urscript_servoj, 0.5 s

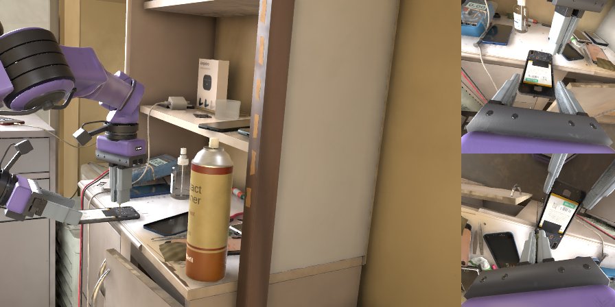R joints 114 4 64 68 -31 -93 57, 551 20 51, 1 0 -100, -45 90 -1, 7. L joints 130 5 42 136 5 95 119, 459 54 17, 91 -5 -41, -5 -100 0, 72. Torso joints 484. Camera 237 -937 350, 50 84 -19, 86 -50 7
servoj([1.9827, 0.0660, 1.1134, 1.1933, -0.5479, -1.6192, 0.9960]) # right
rq_move(237) # right
servoj([2.2654, 0.0874, 0.7352, 2.3776, 0.0813, 1.6547, 2.0683]) # left
rq_move(59) # left
set_torso([0.484])

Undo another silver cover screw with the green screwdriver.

servoj([1.7835, 0.1250, 1.3970, 1.1850, -0.7395, -1.8363, -0.2612]) # right
rq_move(254) # right
servoj([2.2640, 0.0883, 0.7346, 2.3765, 0.0812, 1.6526, 2.0680]) # left
rq_move(67) # left
